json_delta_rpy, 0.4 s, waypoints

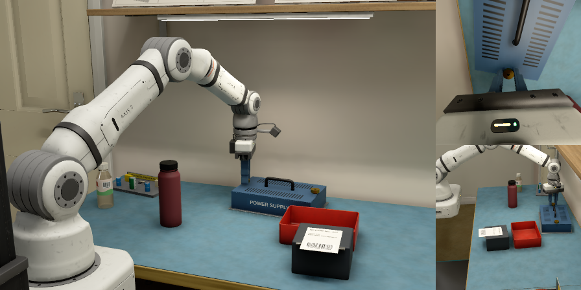R 737 -148 73, 0 0 -100, -98 -19 0, 23. Base. Camera -681 -627 546, 90 36 -24, 37 -93 -2

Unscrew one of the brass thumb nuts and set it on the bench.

{"arm": {"position": {"x": 0.1, "y": 0.3, "z": -0.8}, "rotation": {"roll": -0.8, "pitch": 0.2, "yaw": 48.9}, "grip": 0.31}}
